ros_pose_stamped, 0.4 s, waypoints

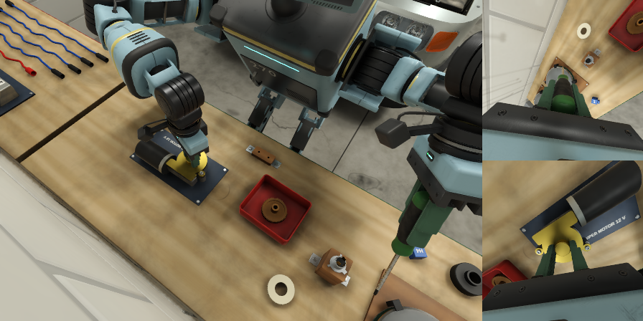R 487 -28 918, 2 -1 -100, -33 -94 0, 28. L 488 406 1142, 43 20 -88, -83 -28 -48, 29. Base. Camera 726 272 1494, -45 -28 -85, -57 82 3
right_pose: {position: {x: 0.4867, y: -0.0280, z: 0.9178}, orientation: {x: 0.985, y: -0.170, z: 0.011, w: 0.003}}
right_gripper: {position: 0.0280}
left_pose: {position: {x: 0.4884, y: 0.4064, z: 1.1419}, orientation: {x: -0.792, y: 0.559, z: -0.121, w: 0.215}}
left_gripper: {position: 0.0292}
base: {forward: 0.0000, left: 0.0000, turn_left: 0.000}

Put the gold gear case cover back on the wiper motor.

right_pose: {position: {x: 0.4870, y: -0.0284, z: 0.9099}, orientation: {x: 0.985, y: -0.169, z: 0.011, w: 0.004}}
right_gripper: {position: 0.0000}
left_pose: {position: {x: 0.4884, y: 0.4065, z: 1.1421}, orientation: {x: -0.792, y: 0.559, z: -0.122, w: 0.215}}
left_gripper: {position: 0.0004}
